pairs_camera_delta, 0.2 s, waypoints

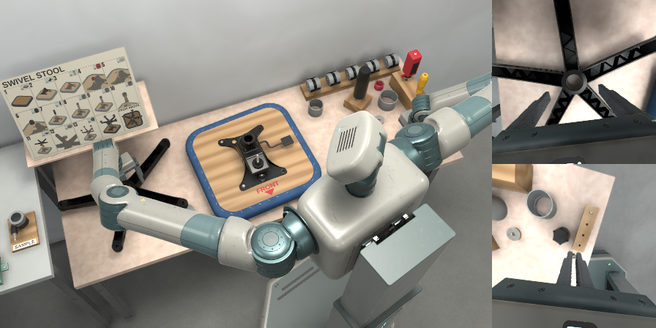R 586 -53 1957, 4 49 87, 41 79 -47, 9. L -433 88 1917, 4 49 87, 81 -52 26, 122. Base. Camera 1784, -4 -49 -87

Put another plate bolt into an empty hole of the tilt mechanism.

R: position x=-69 y=+5 z=-6 rotation rx=+0.0 ry=-0.2 rz=+0.1 grip=-9 | L: position x=+0 y=+0 z=+0 rotation rx=+0.1 ry=+0.1 rz=+0.0 | base forward=+0 left=+0 turn_left=+0.0
